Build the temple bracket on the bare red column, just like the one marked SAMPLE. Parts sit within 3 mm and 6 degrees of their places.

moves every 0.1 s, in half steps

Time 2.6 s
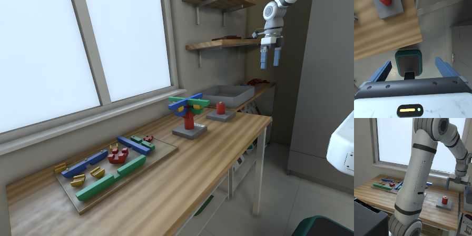C520 R612523461500600500580500560110e645421385

hold
B500500502
B500500509
B500500520
B500500533
R499500499 B500500545
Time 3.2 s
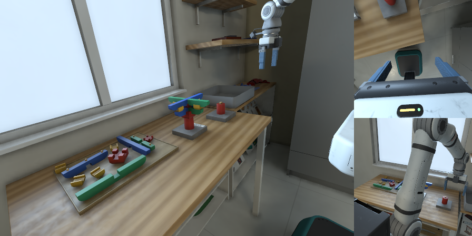C520 R608522459500600500577500564110e644421384

B500501557
R497500500 B500501567
B501502579
B501502588
R499500498 B500503597
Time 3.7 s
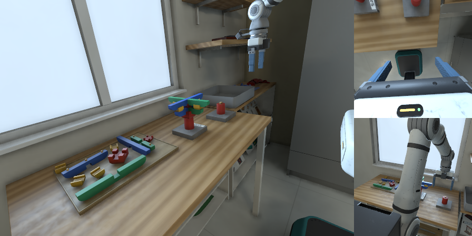C520 R591523449500600500566500575110e639421380

B501504604
B502506610
B500505615
B500506617
B502511610
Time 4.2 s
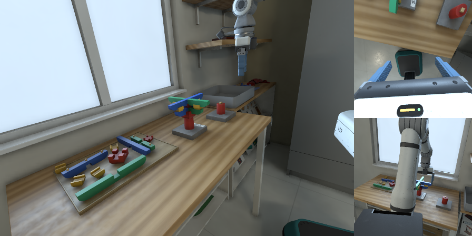C520 R563522420500600500538500593110e631421373

B501510607
R502500502500498500500 B498509608
R508496503 B501514601
B501515595
B500513593
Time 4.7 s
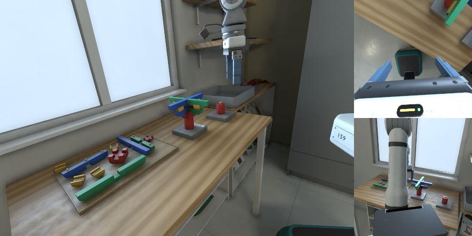C520 R546523389501600500509500600110e626421363

R510496510 B502516587
B503518575
B502515563
B503517555
R500500500500502500500 B504519540
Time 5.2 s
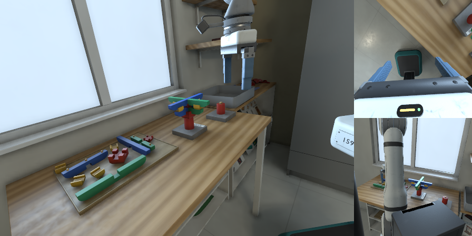C520 R541522365500600500488500599110e623421355

B501517528
B500518517
B502519512
R497500497 B507519516
B515519520
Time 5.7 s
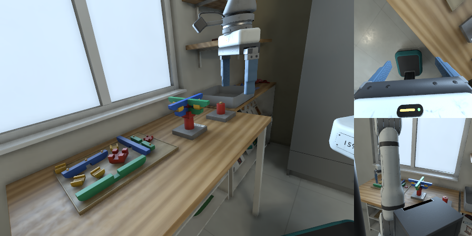C520 R538522356500600500482500598110e621421352

R499500502 B524519523
B532518529
B538518537
B543518546
R499500497 B546519557
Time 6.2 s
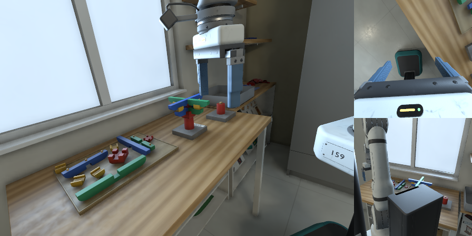C520 R519522333500600500468500595110e604421342

B549520564
B551520567
B551521568
B549522567
B545523561
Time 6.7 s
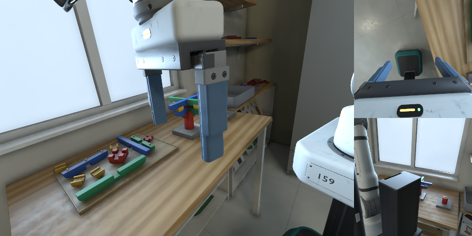C520 R501523294501600500447500585110e582421322

B539524552
B533526541
B526527529
R501500501 B517528516
B508529505
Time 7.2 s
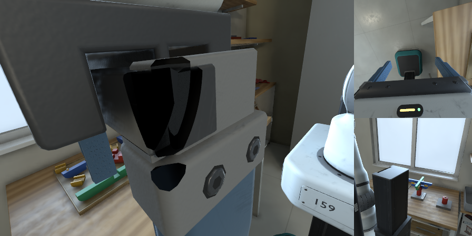C520 R494523269500600501435500576110e569421307

B502531491
R500498503 B499531481
B501531471
R498500501 B503531460
B505530444
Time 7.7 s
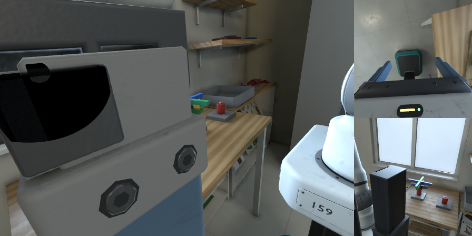C520 R490522270500600501436500577110e566421306

R500502503 B508529427
R500500503 B511528411
B513527397
R499500501 B514526385
R500500503500502500500 B516523377
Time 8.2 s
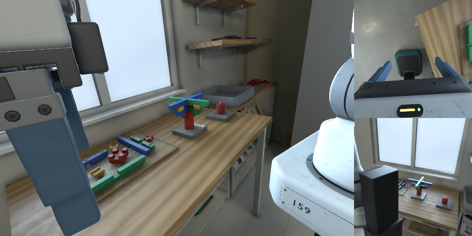C520 R477522284500600500450500587110e558421307

B517521368
R499500502 B519519359
R499500502 B520517353
B521514352
B522510353
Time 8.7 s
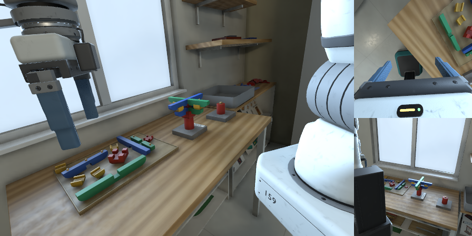C520 R462522314500600500477500597110e546421312

B522508352
B521507352
B521503358
R500500502 B522499369
B519500379
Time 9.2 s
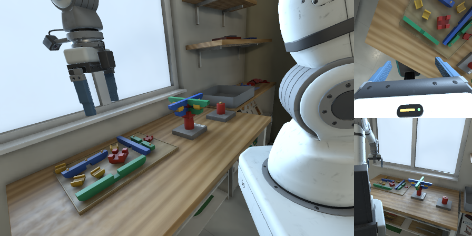C520 R456523352501600500509500600110e535421322

B517499389
R502496496 B517493412
B513494425
B509494436
R505494493500498502500 B509490461
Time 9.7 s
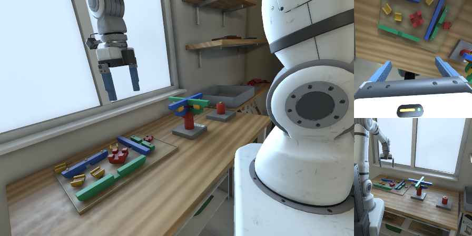C520 R461522376500600500532500595110e531421331

B506489477
R499502496
R500496492
hold
hold
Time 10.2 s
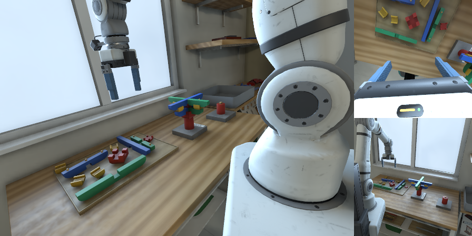C520 R461523379500600500534500594110e530421333

hold
hold
hold
hold
B500500500
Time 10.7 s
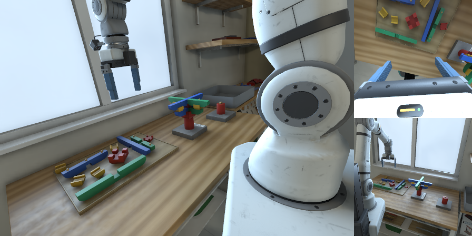C520 R461522379500600500534500594110e530421333

E491500
E467501
E434502
E400504
E375504
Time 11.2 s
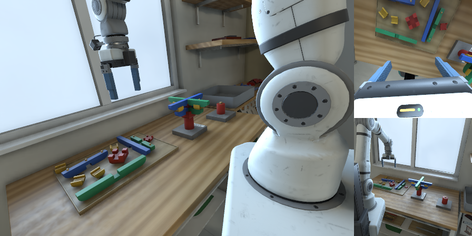C520 R460522379500600500534500594110e529421333

E363505
E365504
E383504
E413503
hold
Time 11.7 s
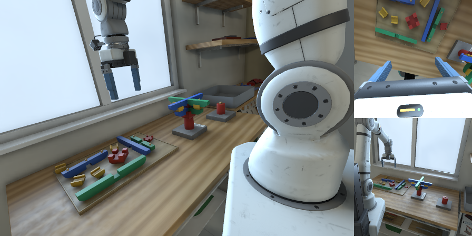C520 R461522379500600500534500594110e530421333

hold
hold
hold
hold
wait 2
R495508502500500500462
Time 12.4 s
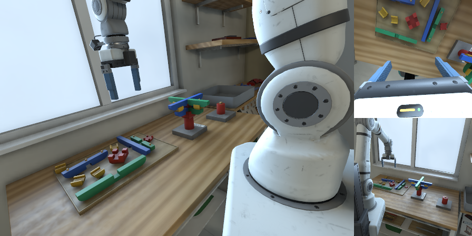C520 R461523379500600500534500594110e530421333

R487520505500498500500
R473540512500494500500
R464558517500490500500
R456574522500486500500
R450580524500482500500
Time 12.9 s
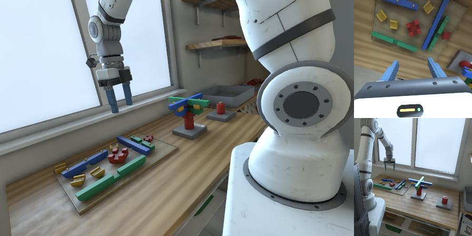C520 R452537383501600499525500597072e519426340

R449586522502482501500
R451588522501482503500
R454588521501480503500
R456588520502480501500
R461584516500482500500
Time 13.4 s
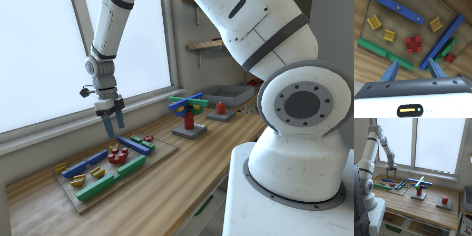C520 R439561389501600500508500600072e500439351

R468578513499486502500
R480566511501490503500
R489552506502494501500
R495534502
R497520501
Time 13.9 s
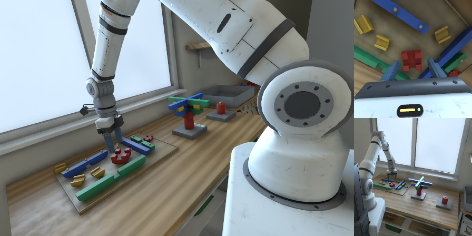C520 R435575391501600500501500600072e490449356

R500508500
R500502500
hold
hold
R512498497
R525498493500498500500
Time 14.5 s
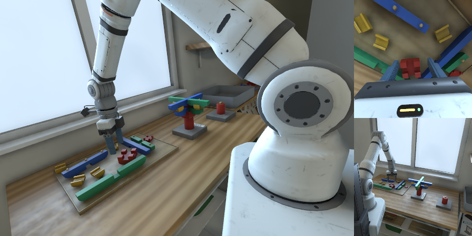C520 R437576390500600500501500600072e490449357

R537498490
R542500488
R535500489
R523500492
R510500498
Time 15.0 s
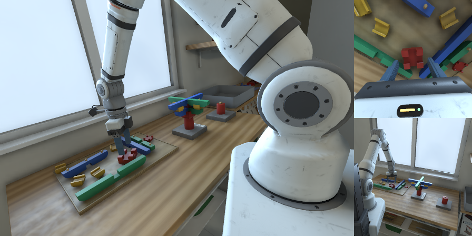C520 R445576388500600500500500600072e494445356

hold
hold
hold
R500508500
R500518500
R500534500
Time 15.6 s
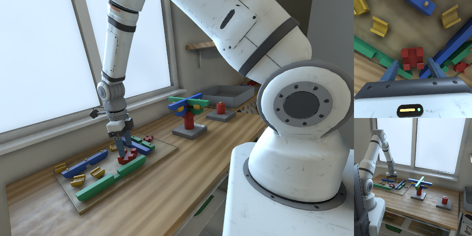C520 R445578388500600500501500600072e494446356

R500542500
R500542500
R500534500
R500522500
R500514500
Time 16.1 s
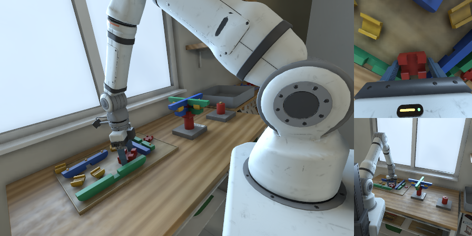C520 R445587388500600500501500600072e489451359

hold
hold
R500498500499500502460
R500500500499500502460
R502500501500500500460
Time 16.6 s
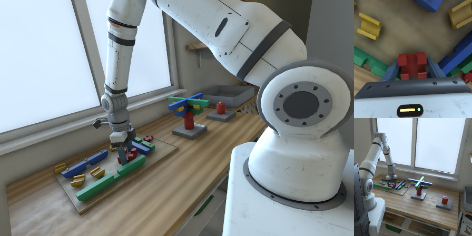C520 R445588388500600500501500600065e489452359

R502500501500500500460
R500498500500500500460
R500498500500500500490
R500500500500500500490
R501500498500500500490
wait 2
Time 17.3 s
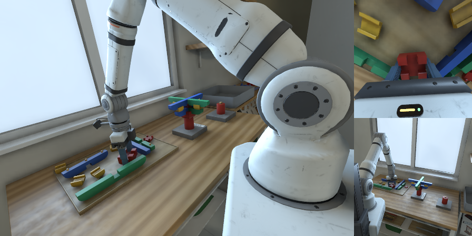C520 R445588388500600500501500600058e489452359

hold
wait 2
R500486500
R500468500
R504440502
R507418505
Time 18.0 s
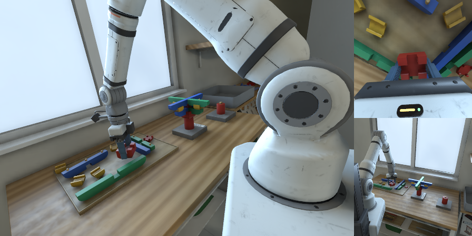C520 R445581388500600500501500600058e492448357

R514400513500504500500
R525396522500508500500
R538400534500512500500
R547408542501514498500
R557418551501514498500
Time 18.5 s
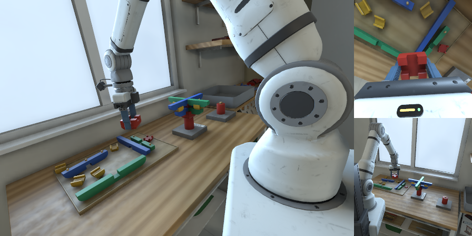C520 R454553396500600500510500600058e508434352

R564428558500514500500
R570440565500514500500
R575448569500516500500
R578458573501516498500
R579464573501514498500
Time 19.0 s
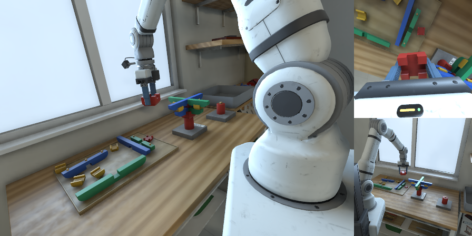C520 R472540412499600500522500597058e522429353

R581472574501514498500
R583478575500514500500
R583484575500514500500
R582486577501514498500
R582492577501516498500
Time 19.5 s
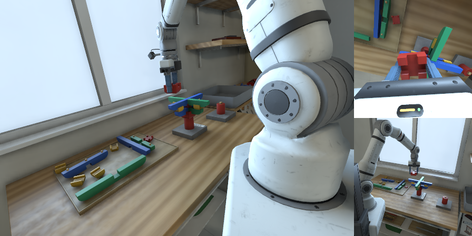C520 R496533435499600500536500593058e531429360

R584498578501516498500
R584502578500514500500
R584504578500514500500
R583508575501514498500
R583512575503514499500
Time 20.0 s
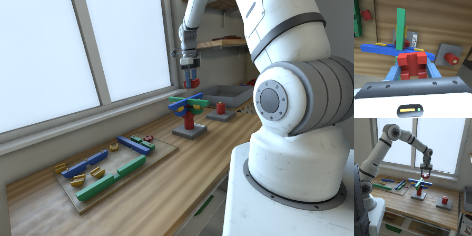C520 R518535455500600500548501588058e538435372

R582516577502516501500
R582520577500516500500
R581526574501514498500
R579530573501514498500
R579536573502514501500
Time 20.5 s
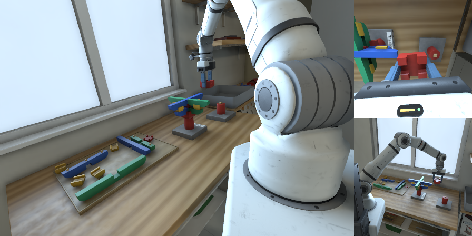C520 R540541476499600500560501580058e546446388

R576544570502514501500
R569552562501512498500
R559556556501508498500
R542558540501506498500
R526554524
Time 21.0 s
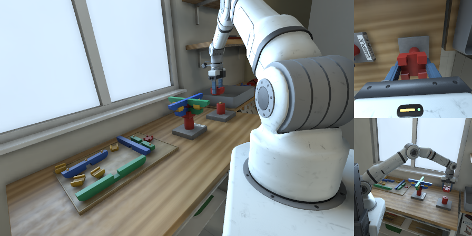C520 R555556490500600499567501575058e553463402

R510538511
R502524505502500501500
R500512500
hold
hold
hold
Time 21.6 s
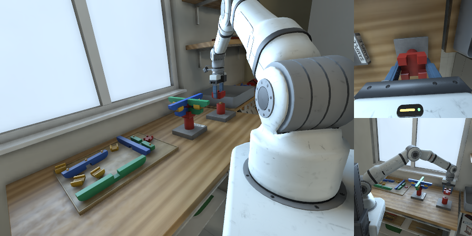C520 R556561491499600500567500574058e554467404

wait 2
R501500498
R502502494
R505504493
R506506492500502500500
R504508491
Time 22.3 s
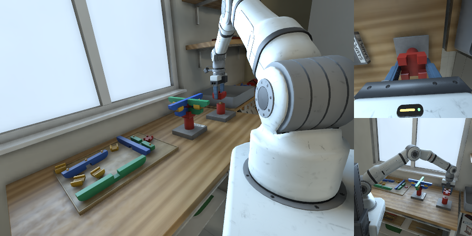C520 R557562489499600500567500574058e555466404

R503506493
R505506493
R505508493
R504508495
R502508494
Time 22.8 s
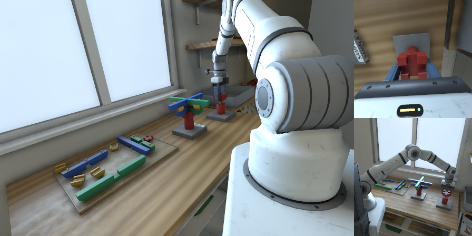C520 R558564488499600500567500574058e555465403

R502510496
R501510498
R500510500
R500510500
R500510500
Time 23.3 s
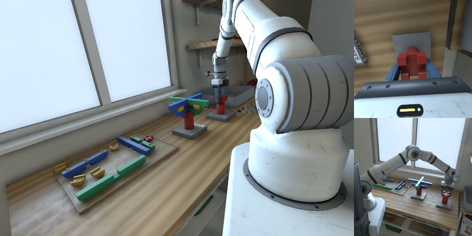C520 R558567488500600500567500574058e555466404

R501510498
R500510500
R500508500500502500500
R500504500
R500502500
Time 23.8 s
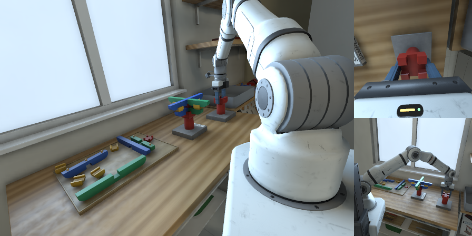C520 R558569487500600500568500573058e555467404

hold
R500500500
hold
hold
R500500500500500500510
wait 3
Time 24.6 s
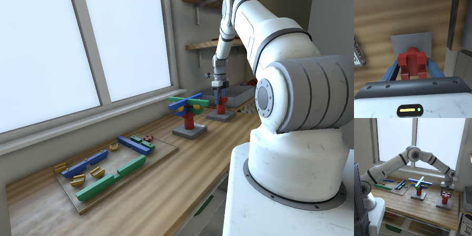C520 R558569487500600500568500573068e555467405

R500494500
R500480500
R500456500
R499428497
R489410491500500500460
